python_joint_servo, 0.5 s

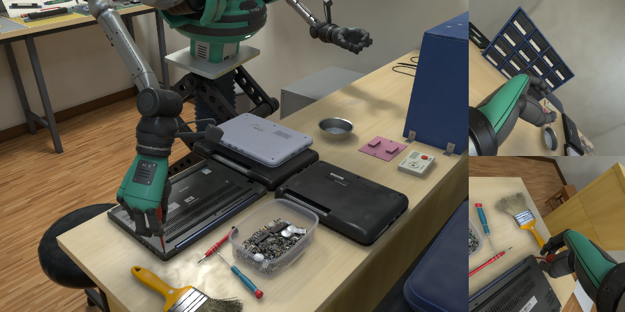R joints 19 111 -51 92 -97 47 -105, 318 -673 86, -13 17 -98, 26 -94 -20, 10, tips 16 33 124, 25 58 125, 5 56 125, -10 44 56, -22 42 50. L joints -66 59 31 137 41 22 95, 363 212 207, 37 -93 -2, -93 -36 -3, 42, tips 15 -18 124, 23 -75 126, 6 -75 125, -10 -40 66, -21 -39 60. Torso joints 228. Base. Camera 765 -1092 584, -47 72 -51, 84 54 -2
right.servo_j([0.337, 1.945, -0.882, 1.599, -1.695, 0.817, -1.829])
right.gripper.move(0.010)
right.move_thumb(0.016, 0.033, 0.124)
right.move_index(0.025, 0.058, 0.125)
right.move_middle(0.005, 0.056, 0.125)
right.move_ring(-0.010, 0.044, 0.056)
right.move_little(-0.022, 0.042, 0.050)
left.servo_j([-1.154, 1.023, 0.544, 2.399, 0.718, 0.388, 1.652])
left.gripper.move(0.042)
left.move_thumb(0.015, -0.018, 0.124)
left.move_index(0.023, -0.075, 0.126)
left.move_middle(0.006, -0.075, 0.125)
left.move_ring(-0.010, -0.040, 0.066)
left.move_little(-0.021, -0.039, 0.060)
torso.move(0.228)
base.move(0.000, 0.000, 0.000)

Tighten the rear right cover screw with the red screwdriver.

right.servo_j([0.287, 1.868, -0.763, 1.540, -1.717, 1.050, -1.512])
right.gripper.move(0.001)
right.move_thumb(0.017, 0.050, 0.119)
right.move_index(0.022, 0.049, 0.122)
right.move_middle(0.005, 0.050, 0.122)
right.move_little(-0.021, 0.042, 0.050)
left.servo_j([-1.150, 1.023, 0.542, 2.401, 0.720, 0.383, 1.650])
left.move_thumb(0.015, -0.018, 0.125)
left.move_ring(-0.010, -0.041, 0.066)
